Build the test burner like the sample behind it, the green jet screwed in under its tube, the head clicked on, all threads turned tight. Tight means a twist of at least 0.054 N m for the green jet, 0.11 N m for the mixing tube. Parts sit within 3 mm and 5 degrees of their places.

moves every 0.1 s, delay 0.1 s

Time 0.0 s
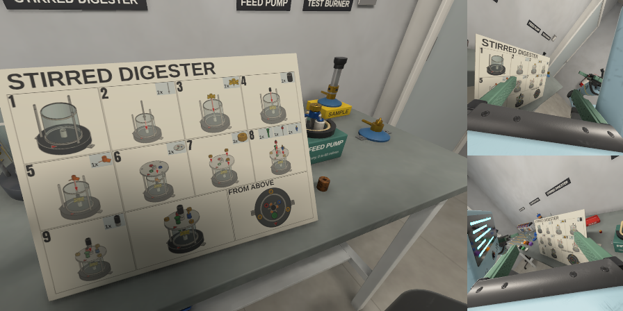C534 R552493292408513538540533585110e622555297 L451504266560511579576461448110e373556203

hold
R500498500 L500498500
R500494499e502495498 L500494499e501495500
R501489499e502489497 L501489499e502490499
R501484499e502485496 L501483499e502484498
R500479499e503480496 L500479500e502480498
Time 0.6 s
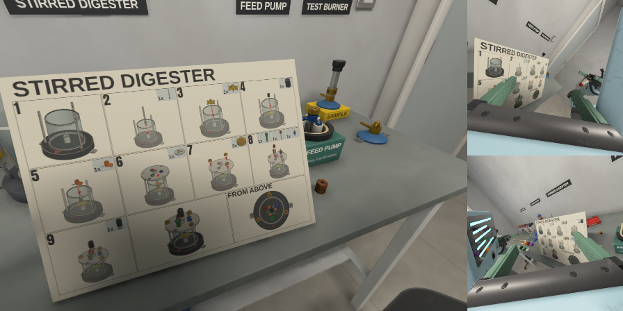C534 R552493293408513538540533585110e623556296 L451503267560511579576461448110e372556204

R500474499501500500500e505475494 L500474500e502477500
R500472500e506474493 L500472500e503475501
R500474500e504475495 L500474499501500501500e502476500
R500479500e502480497 L500479500e502480498
R500479500e502480497 L500479500500500500500e502480498
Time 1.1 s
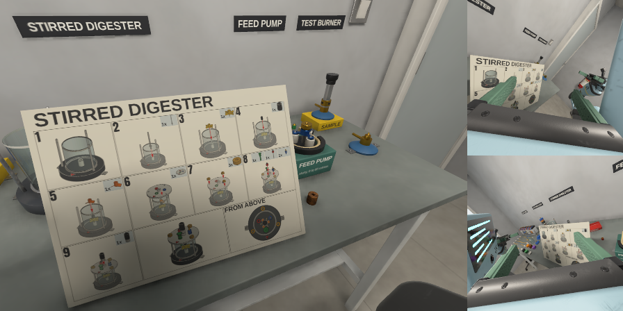C534 R550491296408512538540533586110e623554296 L449502269560511579576462447110e372555206

R500478500e502479497 L500477500e502478498
R501477500e501479498 L500477500e502478498
R501478500e501479498 L500478500e502479497
R500477500e502478497 L500477500e502477497
R500477500e501478497 L500477500e502477497
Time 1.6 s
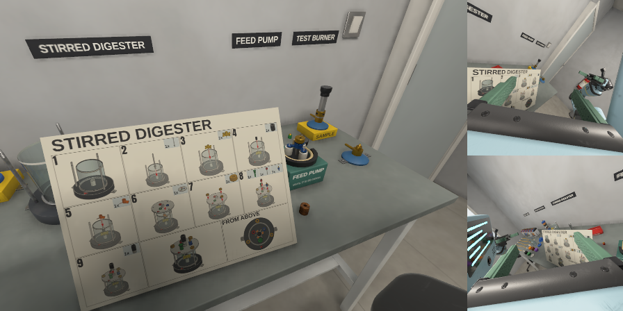C534 R549491298408512538540533586110e623555298 L448502272560511579576462447110e372555208

R500476500e501478498 L500476499e502477497
R500477500500500501500e501478498 L500477499e502478496
R500479500e501481498 L500479500e502479495
R500480500e501480497 L500479500e502480495
R500480500e501480497 L500480500e503480495
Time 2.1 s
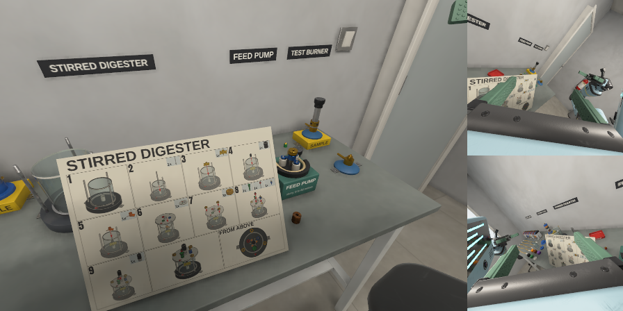C534 R547492302408512538540533586110e621556300 L446502276560511579576462447110e370556210

R500480500e501480497 L500481501e503481494
R500483501e499483498 L499484502e504483492
R499489502e496489499 L499489501e504487489
R498496503499500499500e497494500 L499496502e503494492
L499500502499500499500
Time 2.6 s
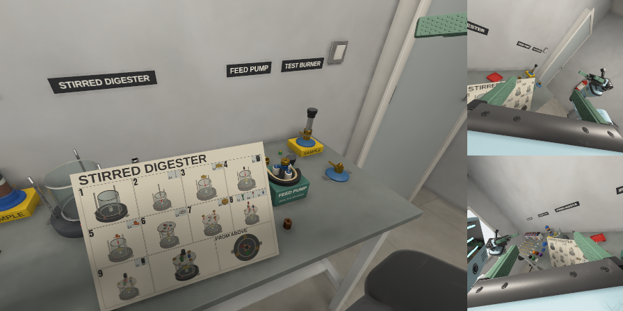C534 R543496308408512538540533586110e617561304 L442507282560511579576462447110e369561211

hold
hold
R501498499 L501498499
hold
B501500497
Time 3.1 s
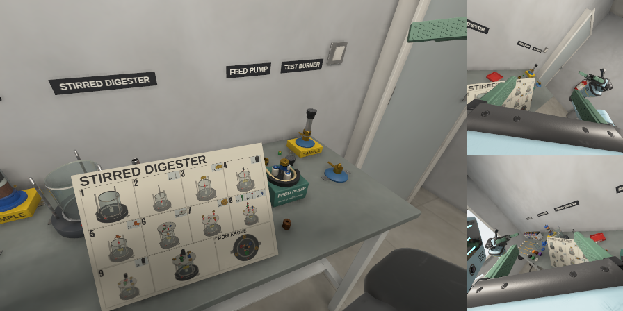C534 R543496308408513538540533585110e617561304 L442507282560511579576461448110e369561211

B505501489
B512502476
R499500501 B519504462
B525505449
B529505439
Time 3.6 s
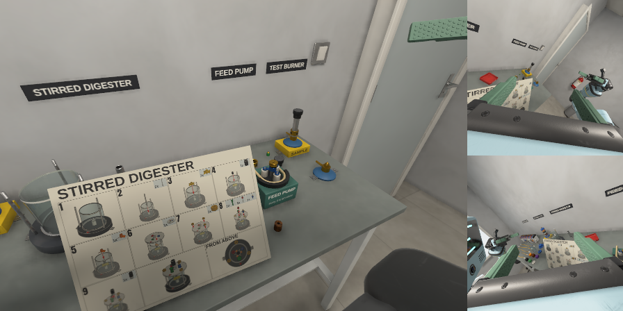C534 R543496308408512538540533585110e617561304 L442507282560511579576461448110e369561211

B532505432
B535505427
B536505425
B535505426
L500500500 B534505429
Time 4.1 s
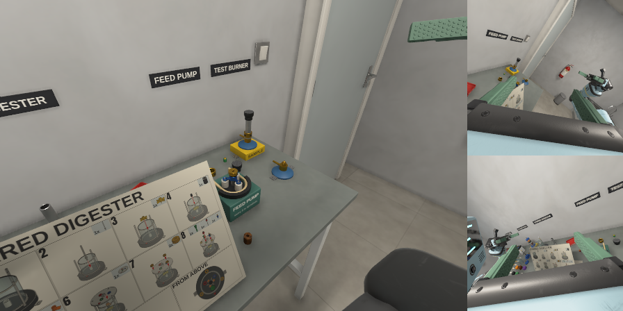C534 R543496308408513538540533585110e616561306 L442507282560511579576461448110e371561206

B531505435
B527504444
B522503454
B516503466
B509502480
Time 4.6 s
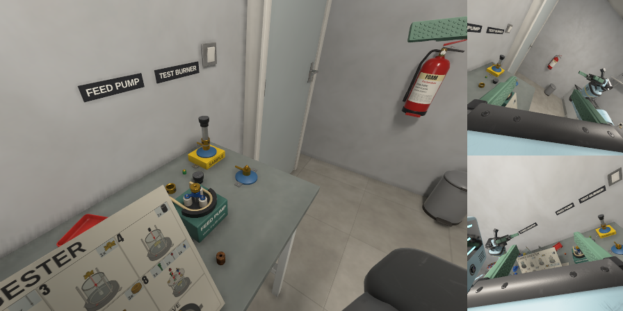C534 R543496308408513538540533585110e617561305 L442507282560511579576461448110e370561208

hold
hold
hold
hold
hold
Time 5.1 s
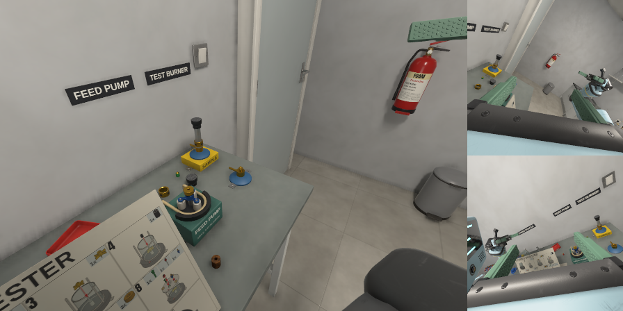C534 R543496308408512538540533585110e617561304 L442507282560511579576461448110e369561211

L496504501497500498500
L492508501493499497493
L484515503486497493500
L476523505479495490491
L468532507472493487500
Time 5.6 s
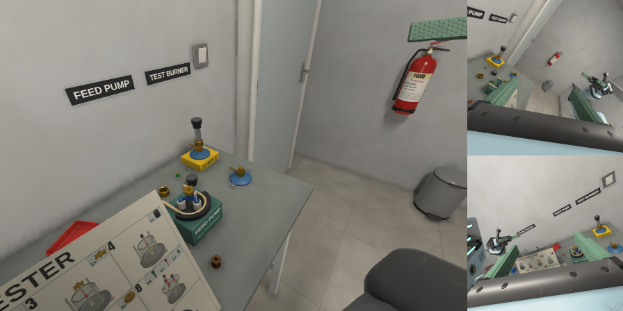C534 R543496308408513538540533585110e617561304 L436514283559521578573444460094e368562207

L462537507468490485491
L460539507466487484500
L460539507466485484492
L460540507467483485500
L459540507467482486491
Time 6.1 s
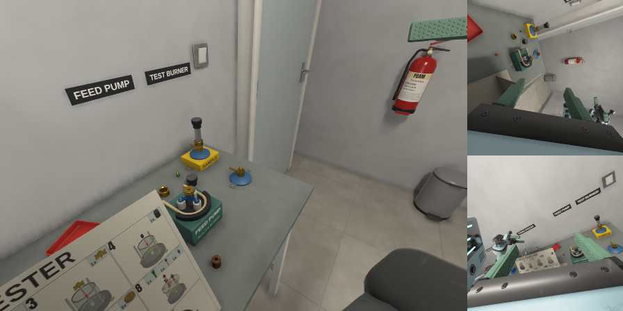C534 R543496308408512538540533585110e617561304 L417533286552548570556419514077e366561199

L459540507468479488500
L459539506469477489492
L459539506471475490500
L459539506472474491492
L460539505472472493500
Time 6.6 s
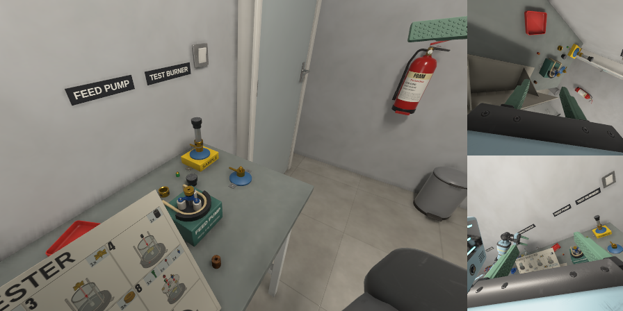C534 R543496308408513538540533585110e617561304 L393556290539577551515440578052e366558198

L460538505473471495495
L460538505475470496500
L460538505477469498500
L461538505478468500500
L461538505479466501500
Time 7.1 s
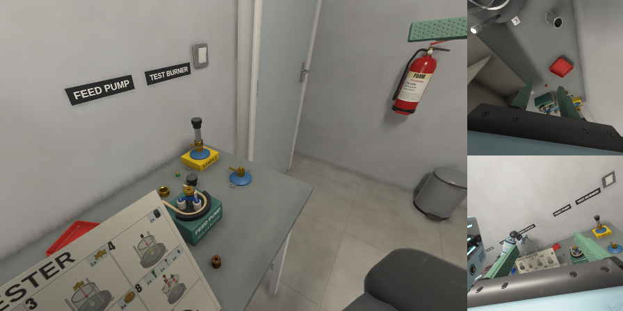C534 R543496308408513538540533585110e617561304 L372577292521594528461482590047e367556207

L461539505481465503500
L462538504483466505500
L467535504485469506500
L473530503488473506500
L482522502492481505500
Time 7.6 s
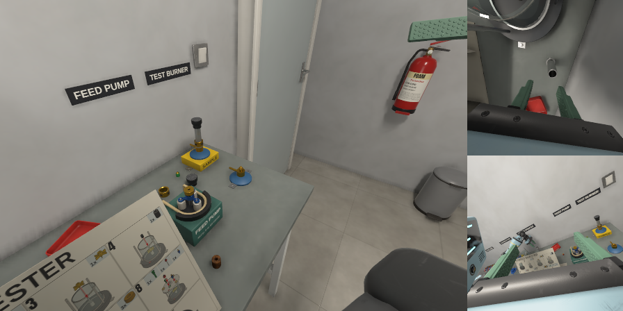C534 R543496308408513538540533585110e617560304 L353597294504600504417500555047e372557219

L489514502495489503500
L495506501498495502500
L499502501
hold
L500500500500500500500
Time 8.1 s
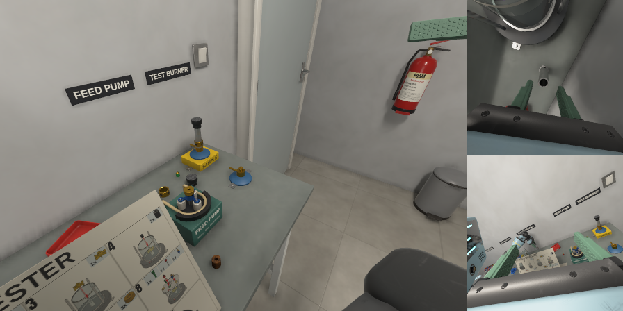C534 R543496308408513538540533585110e617561304 L351601294500600500411500546047e373557222

L500500500
L500503500
L501508500
L502515500
L502521501500500500497
L502524501
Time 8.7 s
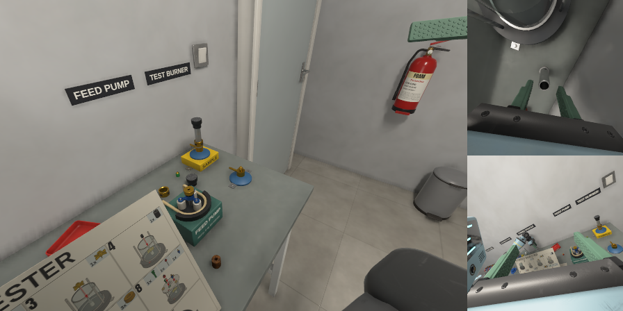C534 R543496308408513538540533585110e617561304 L351606295500600500411500546044e373560221

L501524501500500500495
L500520500
L500515500500500500496
L500509500
L500505500
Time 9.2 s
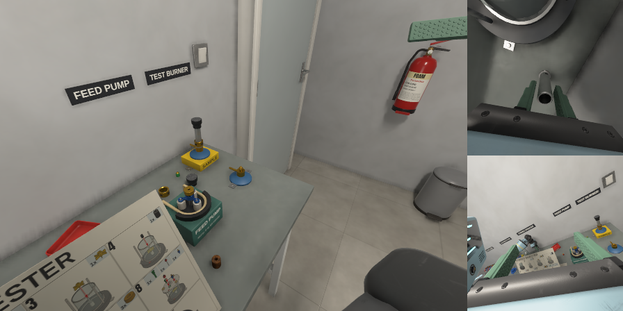C534 R543496308408513538540533585110e617561304 L352616295500600500411500546035e374564221

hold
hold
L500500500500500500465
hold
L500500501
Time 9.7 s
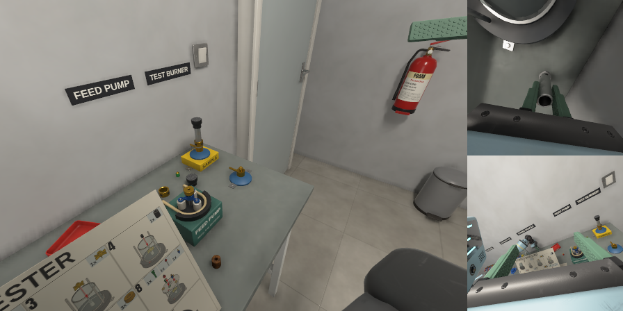C534 R543496308408512538540533585110e617561304 L351616295500600500411500546025e374564221

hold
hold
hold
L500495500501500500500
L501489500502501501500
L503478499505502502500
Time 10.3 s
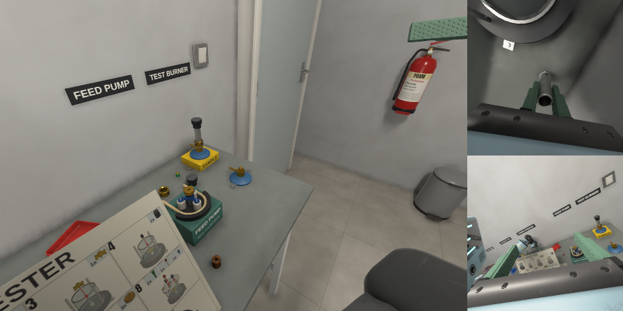C534 R543496308408513538540533585110e617561304 L352615295500600500411500546024e374564221

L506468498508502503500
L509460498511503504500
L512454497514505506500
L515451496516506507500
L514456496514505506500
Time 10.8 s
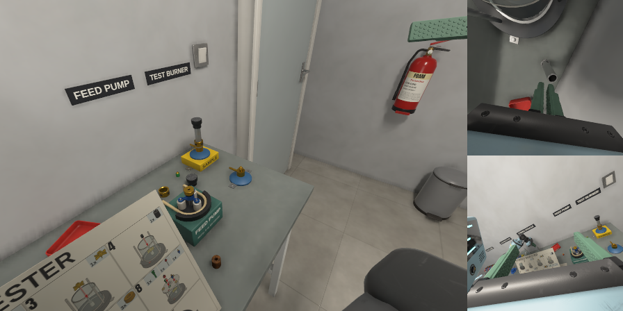C534 R543496308408512538540533585110e617561304 L356595294492597521415482550000e369561210

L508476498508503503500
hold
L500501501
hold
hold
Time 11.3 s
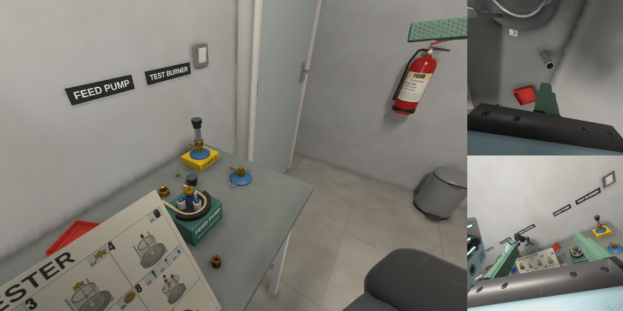C534 R543496308408513538540533585110e617561304 L359586293489594531418473551000e367558203

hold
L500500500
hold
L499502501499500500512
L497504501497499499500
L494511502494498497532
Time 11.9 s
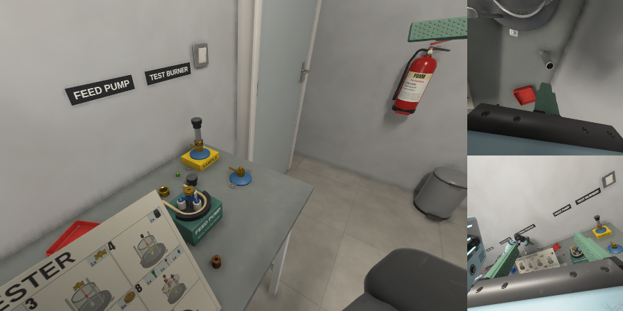C534 R543496308408512538540533585110e617561304 L358587293489595530418474551010e367558204

L489519504489496495500
L486526506485495494520
L486527506484495493500
L489523504487496494500
L493515502491497497500
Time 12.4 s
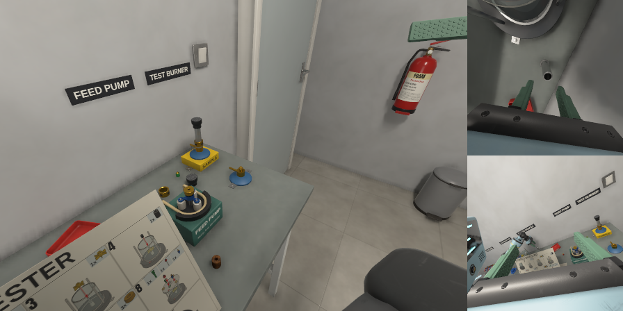C534 R543496308408513538540533585110e617560304 L353598295498600506413495548046e372558220

L496508500495498499500
hold
L500501500
hold
hold
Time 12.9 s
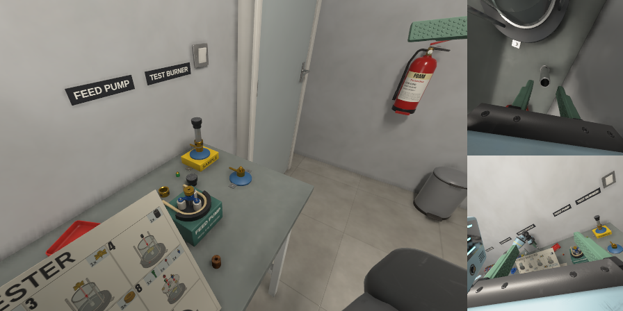C534 R543496308408513538540533585110e617561304 L351601296500600500411500546046e374558223

L500504500
L500508500
L500515501
L500520501
L501523501
L500523500500500500493
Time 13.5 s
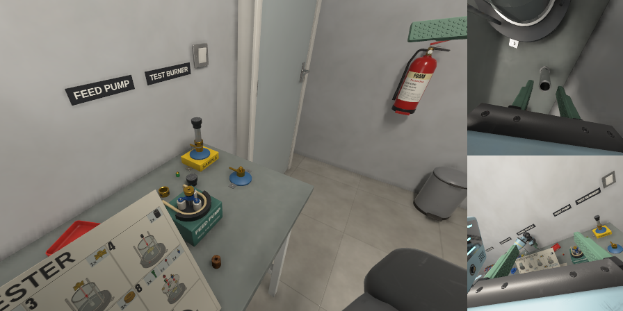C534 R543496308408513538540533585110e617561304 L351608296500600500411500546046e374562223

L500520500
L500515500500500500491
L500509500
L500504500
L500502501
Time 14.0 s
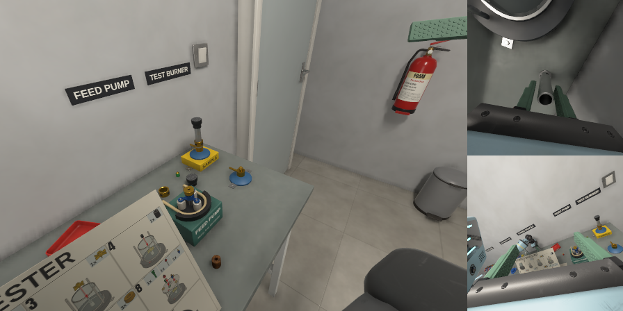C534 R543496308408513538540533585110e617561304 L352617296500600500411500546036e375565223

hold
L500500500500500500464
hold
hold
hold
